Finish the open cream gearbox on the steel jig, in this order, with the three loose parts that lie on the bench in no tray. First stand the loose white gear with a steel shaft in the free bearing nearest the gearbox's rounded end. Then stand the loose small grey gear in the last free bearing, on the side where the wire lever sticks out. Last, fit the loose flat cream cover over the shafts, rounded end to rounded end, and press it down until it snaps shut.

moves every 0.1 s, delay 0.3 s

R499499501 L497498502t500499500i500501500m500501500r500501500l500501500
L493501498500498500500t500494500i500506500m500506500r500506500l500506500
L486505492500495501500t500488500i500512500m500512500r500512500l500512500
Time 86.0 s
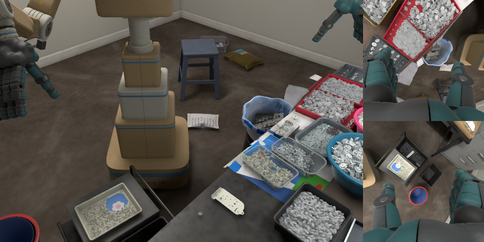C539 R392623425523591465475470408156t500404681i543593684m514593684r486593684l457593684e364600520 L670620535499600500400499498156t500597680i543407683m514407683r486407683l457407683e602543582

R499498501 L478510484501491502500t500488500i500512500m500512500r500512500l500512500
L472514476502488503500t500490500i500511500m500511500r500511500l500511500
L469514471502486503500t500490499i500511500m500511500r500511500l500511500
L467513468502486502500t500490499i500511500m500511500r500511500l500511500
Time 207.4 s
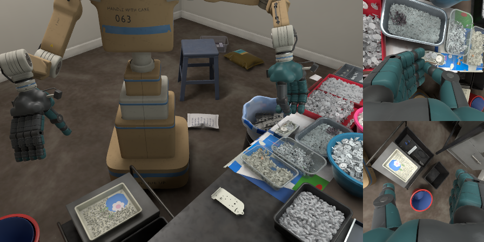C539 R392665425523591465476471408156t500404681i543593684m514593684r486593684l457593684e363642520 L607663469517589458434478428000t500510680i543493683m514493683r486493683l457493683e601590579

hold
hold
hold
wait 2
L500499498
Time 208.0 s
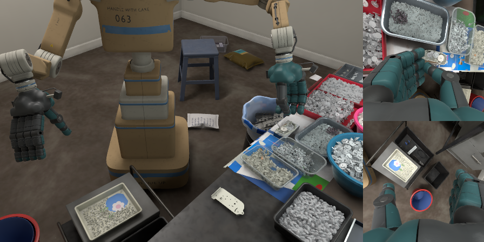C539 R392665425523591465476471408156t500404681i543593684m514593684r486593684l457593684e363642520 L607664470517589458434478428000t500510680i543493683m514493683r486493683l457493683e601590580

L500500494
L500502492
L500502491
L499502493
L498502495
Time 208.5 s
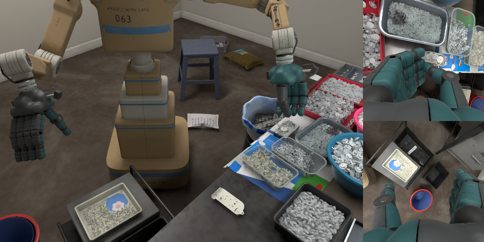C539 R392665425523591465476471408156t500404681i543593684m514593684r486593684l457593684e363642520 L607665468517589458434478428000t500510680i543493683m514493683r486493683l457493683e601594579

L498501499
L499500500
hold
hold
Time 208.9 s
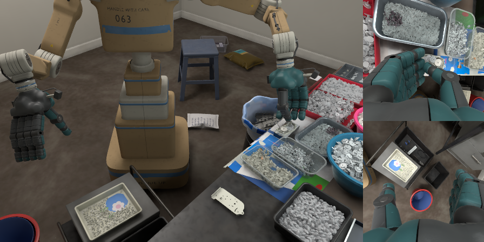C539 R392665425523591465476471408156t500404681i543593684m514593684r486593684l457593684e363642520 L607667464516589458434478428000t500510680i543493683m514493683r486493683l457493683e599602576

L500498502
hold
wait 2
L499497501
L498496502
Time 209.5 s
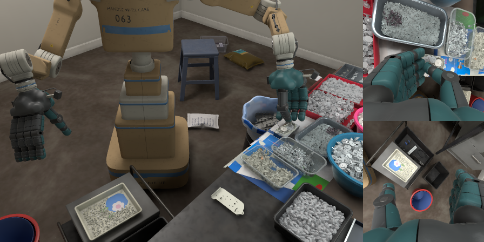C539 R392665425523591465476471408156t500404681i543593684m514593684r486593684l457593684e363642520 L607667464517589458434478428000t500510680i543493683m514493683r486493683l457493683e598603575

hold
hold
hold
L500498501
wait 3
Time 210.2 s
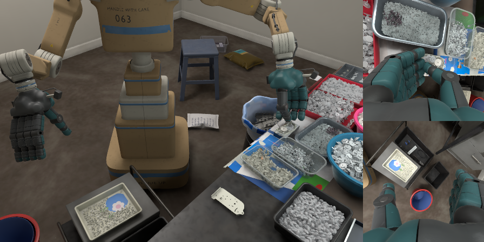C539 R392665425523591465476471408156t500404681i543593684m514593684r486593684l457593684e363642520 L607667464517589458434478428000t500510680i543493683m514493683r486493683l457493683e599603576

hold
L499498501
L499499501
L499500501
hold
L500499502
L500498502
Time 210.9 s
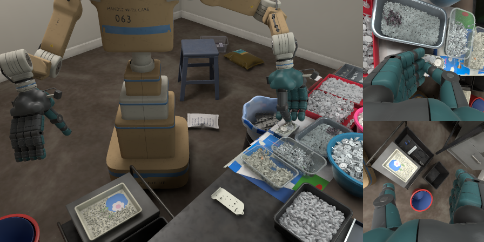C539 R392665425523591465476471408156t500404681i543593684m514593684r486593684l457593684e363642520 L607667464517589458434478428000t500510680i543493683m514493683r486493683l457493683e598604575

hold
hold
hold
hold
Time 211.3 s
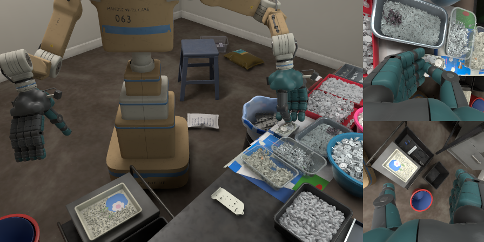C539 R392665425523591465476471408156t500404681i543593684m514593684r486593684l457593684e363642520 L607668464517589458434478428000t500510680i543493683m514493683r486493683l457493683e598604575

hold
hold
hold
hold
L499498502
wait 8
L500498500
L500497499
L499497499
L498498500
L498498501
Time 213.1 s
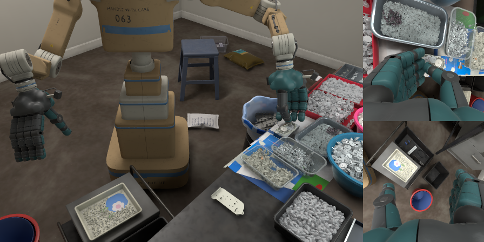C539 R392665425523591465476471408156t500404681i543593684m514593684r486593684l457593684e363642520 L607668464517589458434478428000t500510680i543493683m514493683r486493683l457493683e598604575

L497497501
hold
L498498500
L498498500
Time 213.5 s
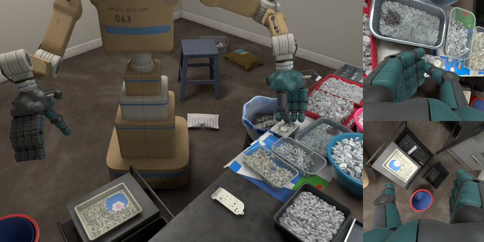C539 R392665425523591465476471408156t500404681i543593684m514593684r486593684l457593684e363642520 L606668463517589458434478428000t500510680i543493683m514493683r486493683l457493683e598605575

L497498500
L497497501
L497497501
hold
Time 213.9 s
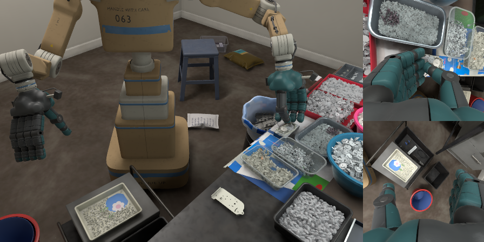C539 R392665425523591465476471408156t500404681i543593684m514593684r486593684l457593684e363642520 L605668463517589458434478428000t500510680i543493683m514493683r486493683l457493683e597606574

hold
hold
L500498502
L501497502
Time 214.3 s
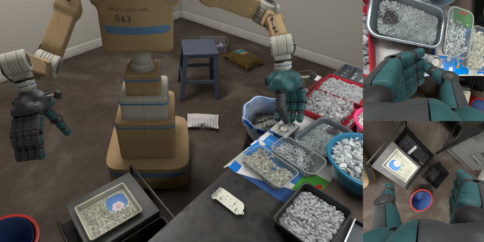C539 R392665425523591465476471408156t500404681i543593684m514593684r486593684l457593684e363642520 L605668463517589458434478428000t500510680i543493683m514493683r486493683l457493683e597607574

L502496504
L502495506
L503493509
L503493511
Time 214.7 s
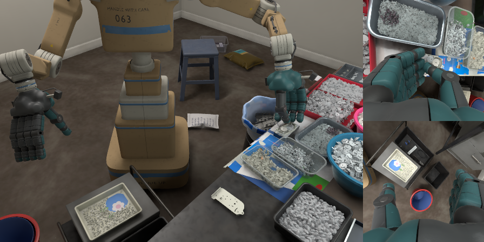C539 R392665425523591465476471408156t500404681i543593684m514593684r486593684l457593684e363642520 L605668463517589458434478428000t500510680i543493683m514493683r486493683l457493683e597606574

L502493512
L501494511
hold
L499497503
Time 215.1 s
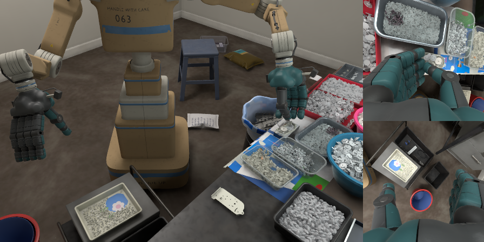C539 R392665425523591465476471408156t500404681i543593684m514593684r486593684l457593684e363642520 L606666466517589458434478428000t500510680i543493683m514493683r486493683l457493683e599600577

hold
hold
hold
hold
hold
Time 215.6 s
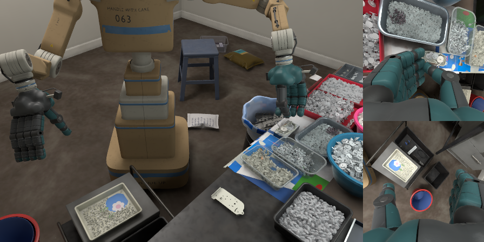C539 R392665425523591465476471408156t500404681i543593684m514593684r486593684l457593684e363642520 L607665468517589458434478428000t500510680i543493683m514493683r486493683l457493683e600595579

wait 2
L500499497
L500501493
L499503492
L500503493
L499501497
L499500500
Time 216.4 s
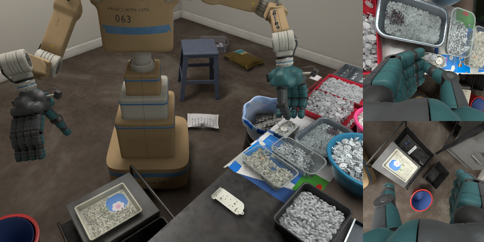C539 R392665425523591465476471408156t500404681i543593684m514593684r486593684l457593684e363642520 L607666466517589458434478428000t500510680i543493683m514493683r486493683l457493683e600599577

L499500502
hold
hold
hold
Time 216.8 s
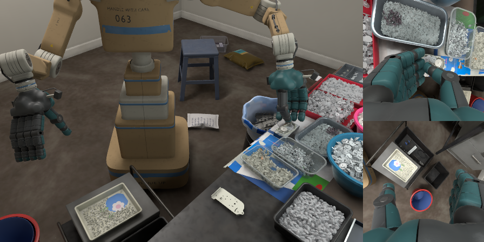C539 R392665425523591465476471408156t500404681i543593684m514593684r486593684l457593684e363642520 L607668464517589458434478428000t500510680i543493683m514493683r486493683l457493683e598604575

hold
hold
hold
hold
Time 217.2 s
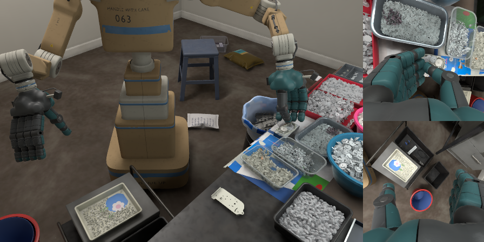C539 R392665425523591465476471408156t500404681i543593684m514593684r486593684l457593684e363642520 L607668464517589458434478428000t500510680i543493683m514493683r486493683l457493683e598604575

hold
L499498501
L499499501
hold
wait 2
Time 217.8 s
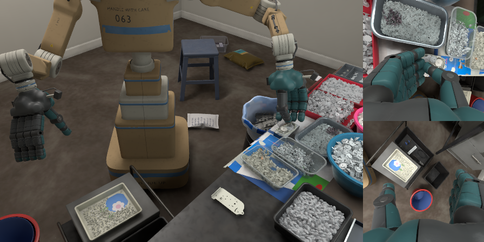C539 R392665425523591465476471408156t500404681i543593684m514593684r486593684l457593684e363642520 L607668464517589458434478428000t500510680i543493683m514493683r486493683l457493683e598605575

Lt500498500i500501500m500501500r500501500l500501500
hold
Lt500498499
hold
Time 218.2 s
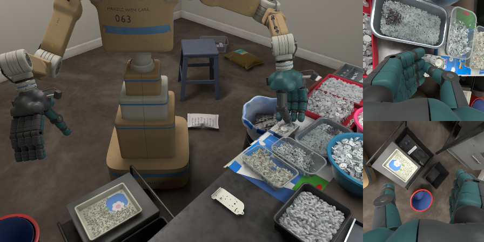C539 R392665425523591465476471408156t500404681i543593684m514593684r486593684l457593684e363642520 L607669464517589458434478428000t500510680i543493683m514493683r486493683l457493683e598605575

Lt500497498i500502499m500502499r500502499l500502499
hold
hold
L498490501500501500500t500497499
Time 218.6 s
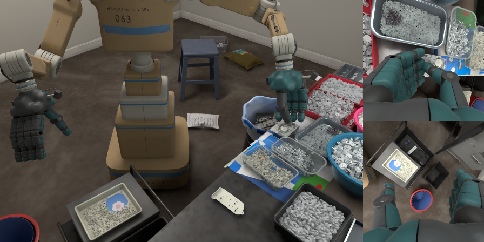C539 R392665425523591465476471408156t500404681i543593684m514593684r486593684l457593684e363642520 L607669464517589458434478428000t500510680i543493684m514493684r486493684l457493684e598605575

L495481501500504500500
L490477500499510500500
L486479500499514500500
L487482501500514500500t500498500i500501500m500501500r500501500l500501500
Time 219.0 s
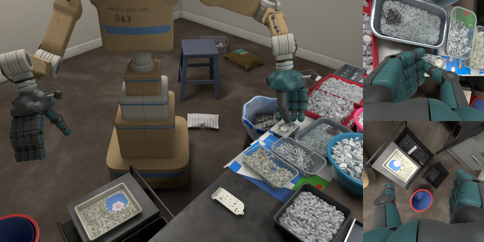C539 R392665425523591465476471407156t500404681i543593684m514593684r486593684l457593684e363642520 L606668464516589458434478428000t500510680i543493683m514493683r486493683l457493683e598604575

L489485501500512500500
L493490500500507501500t500497499
Lt500499500i500500499m500500499r500500499l500500499
hold
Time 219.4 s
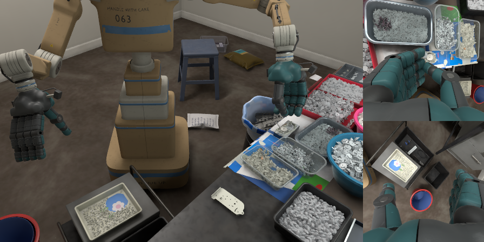C539 R392665425523591465476471408156t500404681i543593684m514593684r486593684l457593684e363642520 L602660464510589455424478439000t500510680i543493683m514493683r486493683l457493683e601593576

Lm500501500r500501500
Lt500497499i500502500m500502500r500502500l500502500
hold
Li500501500m500501500r500501500l500501500
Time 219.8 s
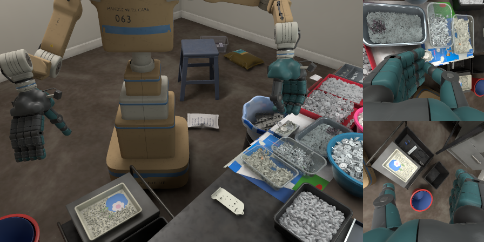C539 R392665425523591465476471408156t500404681i543593684m514593684r486593684l457593684e363642520 L600658463506589455419478446000t500510680i543493683m514493683r486493683l457493683e601591576

Lt500499500
hold
hold
hold
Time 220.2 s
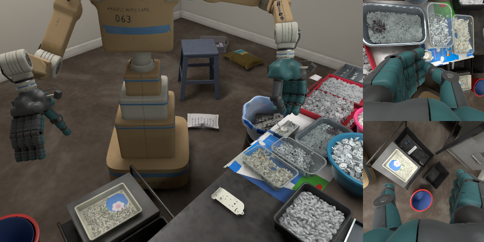C539 R392665425523591465476471408156t500404681i543593684m514593684r486593684l457593684e363642520 L600658463505589455419477446000t500510680i543493684m514493684r486493684l457493684e601591576

hold
hold
hold
hold
